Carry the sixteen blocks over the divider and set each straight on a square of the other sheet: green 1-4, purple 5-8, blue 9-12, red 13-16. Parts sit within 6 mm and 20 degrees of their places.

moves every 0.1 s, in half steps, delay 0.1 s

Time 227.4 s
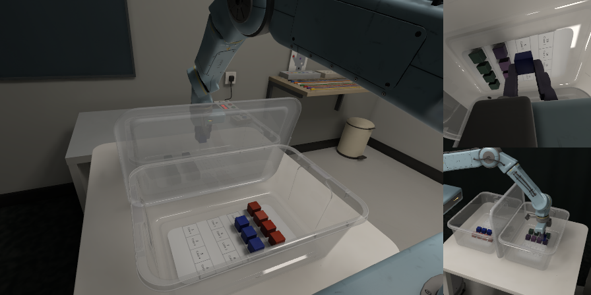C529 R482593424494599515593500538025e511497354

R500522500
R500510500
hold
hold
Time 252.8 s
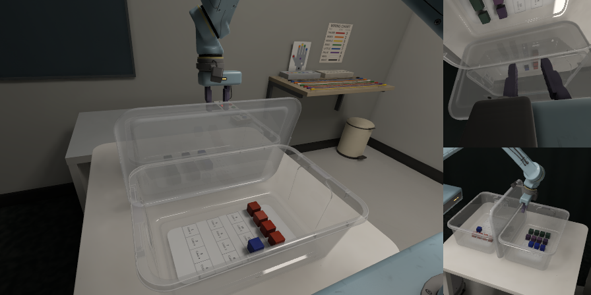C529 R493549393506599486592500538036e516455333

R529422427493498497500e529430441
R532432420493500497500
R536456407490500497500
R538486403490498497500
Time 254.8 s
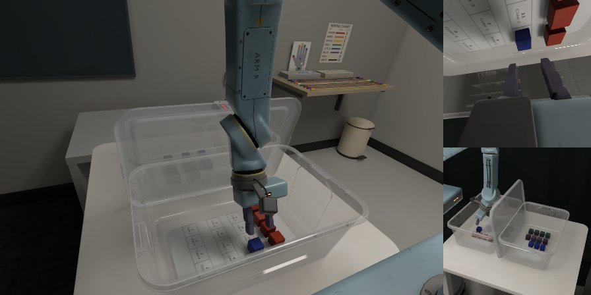C529 R516596333514594468591500541036e509468338

hold
R500502500
R500500500
hold
hold
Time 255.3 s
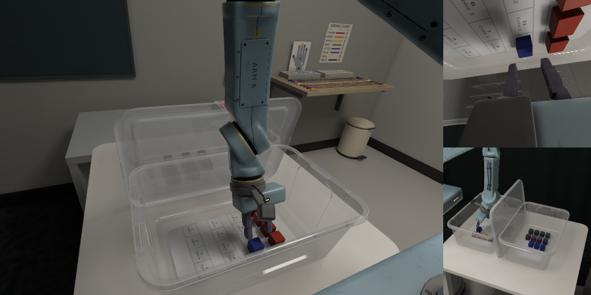C529 R516598333514594468591500541036e508469339

R500512500498500499500
R498526499496498498500
R498534499496498498500
R498534499
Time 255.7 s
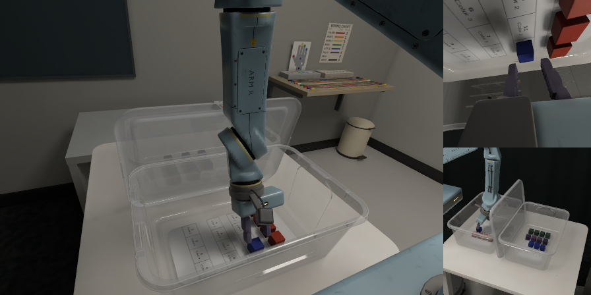C529 R516604333515593466591500541036e507474341

R502528501
R504518502
hold
hold
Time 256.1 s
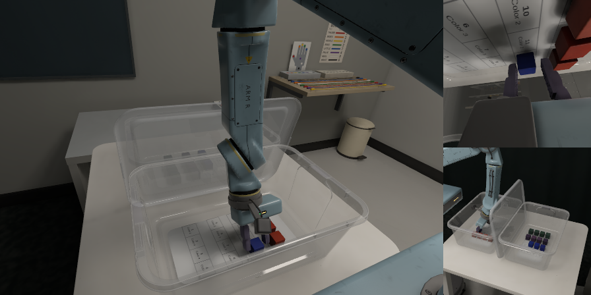C529 R516607333515593466591500541036e507478343

R500500500
hold
R500500500498500499464
hold
hold
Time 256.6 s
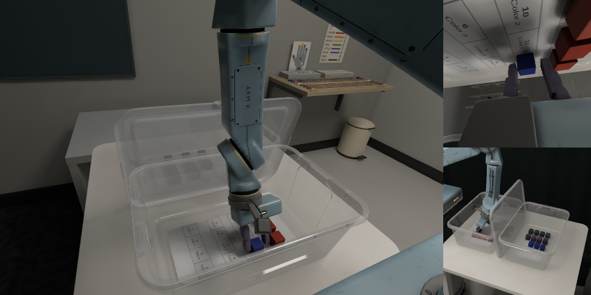C529 R516607333515593466591500541026e506478343

hold
hold
hold
hold
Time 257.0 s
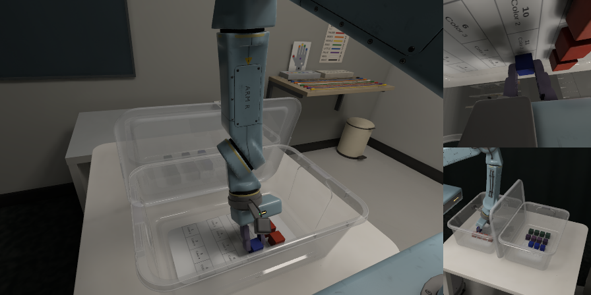C529 R516607333515593466591500541025e506478343

hold
R500490500502500501500
R500478500
R500464500
R500452500
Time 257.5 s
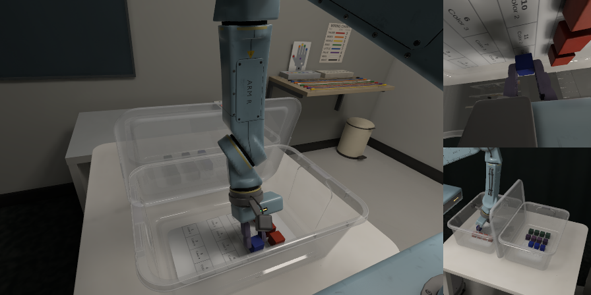C529 R516601333515593467591500541025e507474341

R504430491
R508414488
R504402497
R497400512
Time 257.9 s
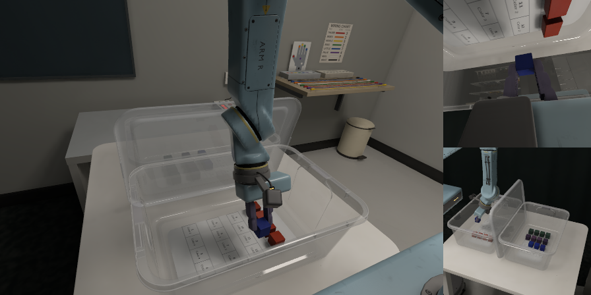C529 R517585332515593467591500541025e512458332

R490398531
R485402544e526442446
R482406551e524454456
R479408552e527460467
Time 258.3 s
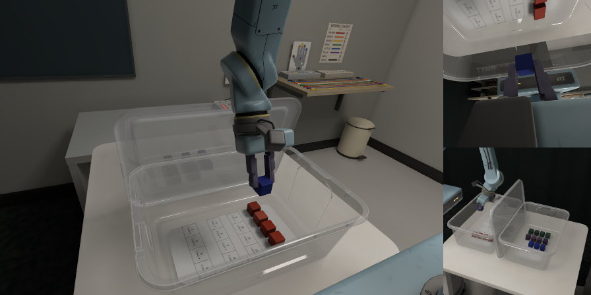C529 R514561341515593467591500541025e518444320

R478410554
R478408558500502500500
R478410560
R476414564
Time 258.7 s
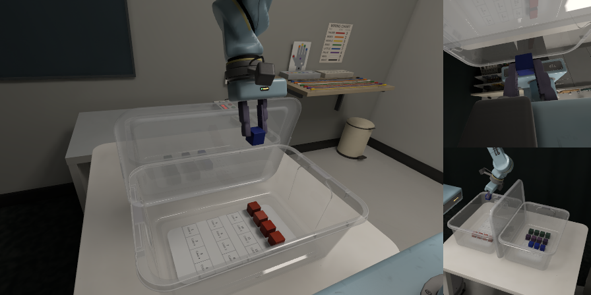C529 R509541354515593467592500540025e524438315

R473424569
R471430579
R465454590498502499500
R463482595
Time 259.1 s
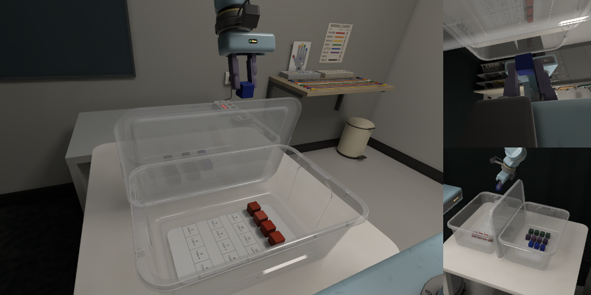C529 R504528368515593466592500540025e524441320

R464522593500502500500
R469556583
R475582566
R481596553500502500500
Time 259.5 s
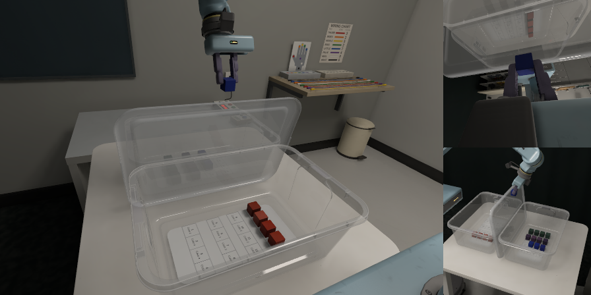C529 R497538386515593466592500539025e518456335

R485602544
R487608540
R487610536
R488608534e478590541
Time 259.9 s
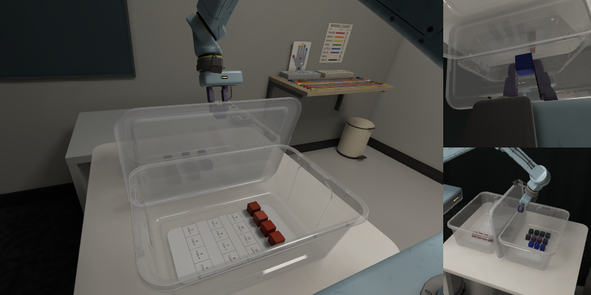C529 R493562395515593466592499538025e513473346

R489606532
R491608529
R493608523
R494600517
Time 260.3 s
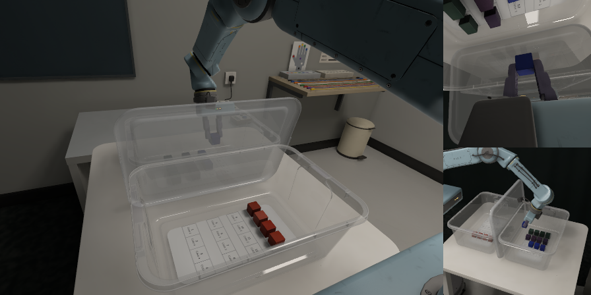C529 R492582400515593466592499538025e511493353

R497582512
R499562506
R500542500
R500524500
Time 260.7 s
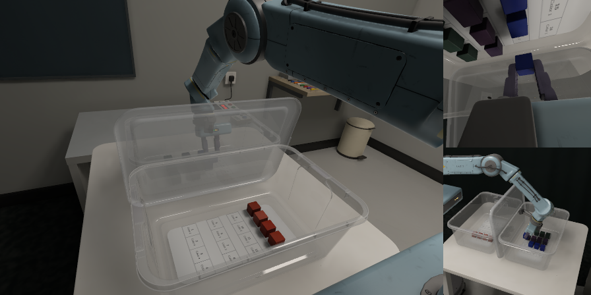C529 R491596402515593466592499538025e510505356

R500510500
hold
hold
hold
hold
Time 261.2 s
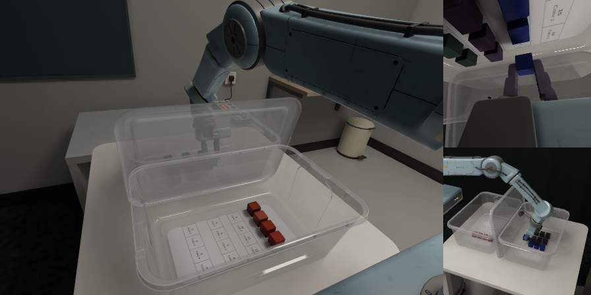C529 R491597402515593466592499538025e510506356

R500514500500502500500
R501528498
R501538498497502501500
R500536500
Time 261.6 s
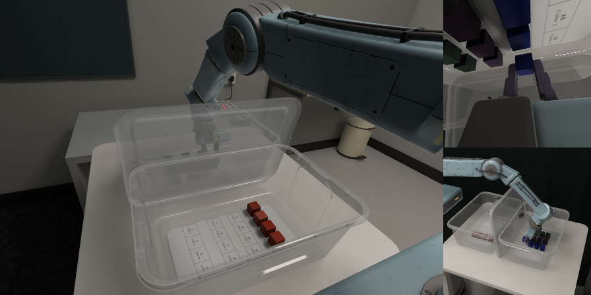C529 R491602402514593465593500537025e511510357

R500528500
R500516500
R500508500
R500506500500500500511
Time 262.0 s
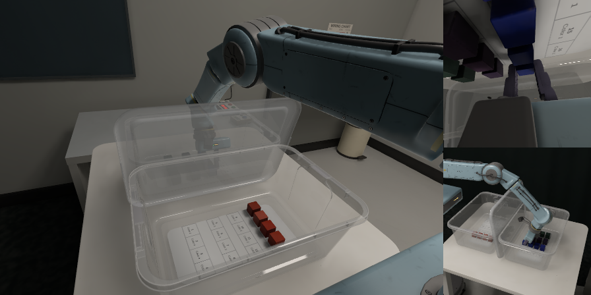C529 R491606402514593465593500537025e511514357

hold
R500500500
hold
hold
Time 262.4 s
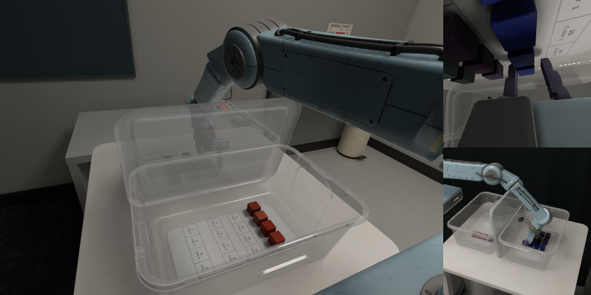C529 R491607402514593465593500537036e511514357

hold
R498488499
R496474498
R498450499
R501432498
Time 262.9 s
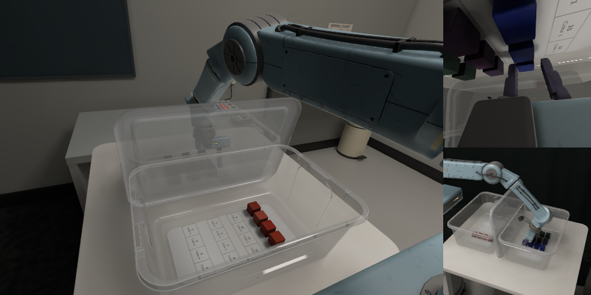C529 R491603401514593465593500537036e511509357

R505410494502500501500
R508398488
R511388486504500502500
R516388481506500501500e506392461
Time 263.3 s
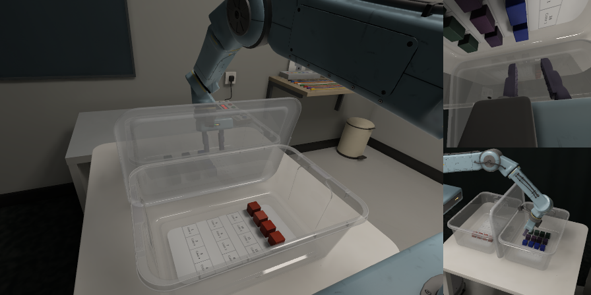C529 R492583400513593466593500537036e512488352

R518392477508500502500e508394455
R517396475509498504500e515398450
R522398468511498505500
R525398461512500503500
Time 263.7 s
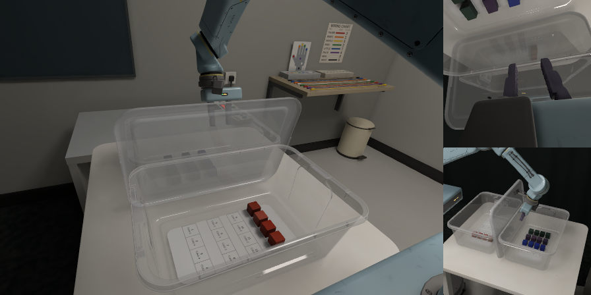C529 R497557394510596474593500538036e515465341

R525402457513500504500
R528408451515500505500
R533418441517500506500
R540430431519500507500
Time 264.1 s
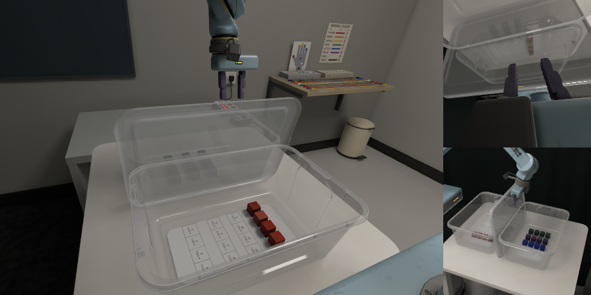C529 R502539384507598484593500537036e524444324

R544466423521500508500
R545504417521502508500
R538548430519502507500
R532580449519500507500
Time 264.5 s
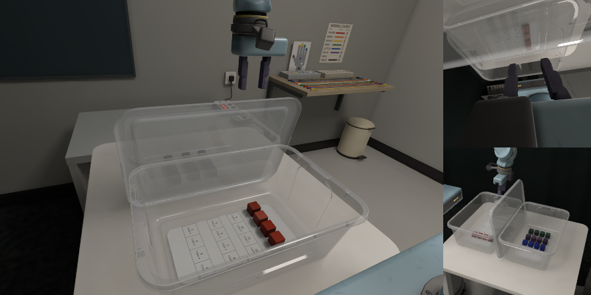C529 R511535368500600499593500537036e533431309

R523598471515500505500
R517606484513500504500
R513610491512500503500
R512610493512500503500
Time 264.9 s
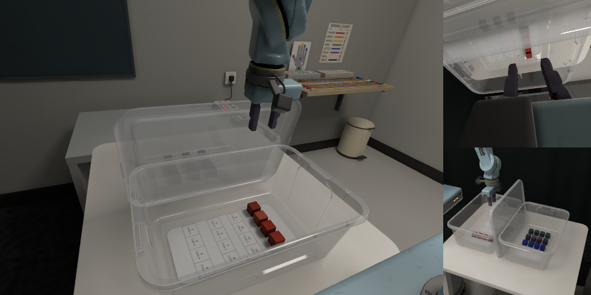C529 R516556361496599510593500537036e530437318

R511612496509500504500
R507608499505500503500
R506606501504500502500
R504598500504500502500
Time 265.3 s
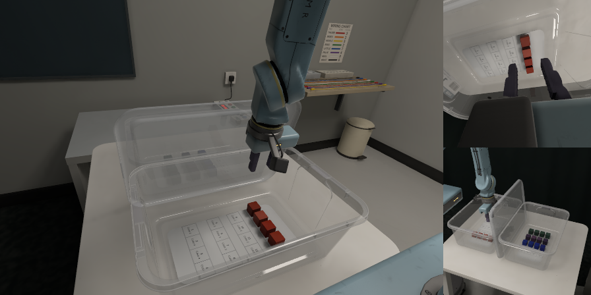C529 R518583361494599516593499537036e529453339

R503578499
R500558500
R500536500
R500522500
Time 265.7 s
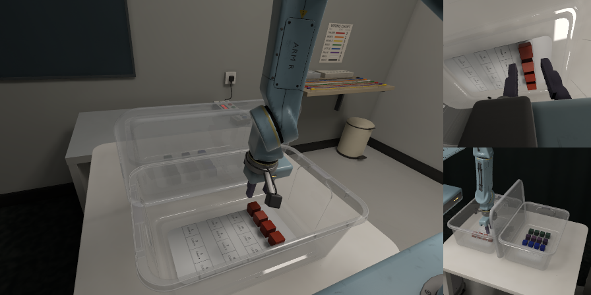C529 R519596360494598517593500537036e529465349

hold
R500502500
hold
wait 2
R500512500500498500500
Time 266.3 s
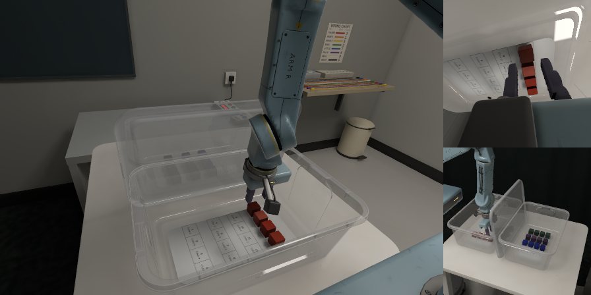C529 R519598361494598517593500537036e529466350

R501526498498496499500
R503536499498496499500
R502536501
R502526501
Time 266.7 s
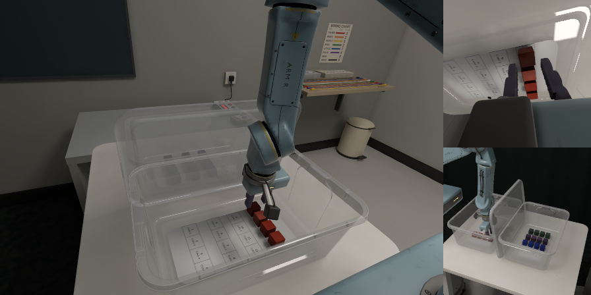C529 R519604360494599516592500539036e528473354

R504516502
R504508502
hold
hold
